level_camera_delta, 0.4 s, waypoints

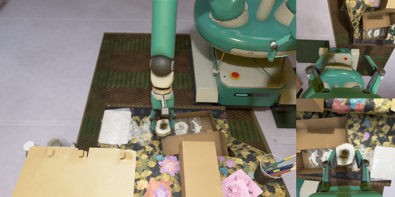R 43 736 463, 2 94 -34, -100 -1 -9, 52. L 391 471 511, 0 100 0, -100 0 4, 96. Camera 834, -1 78 62, 100 1 0

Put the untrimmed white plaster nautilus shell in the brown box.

R553505525501497500491 L500500500500500500500
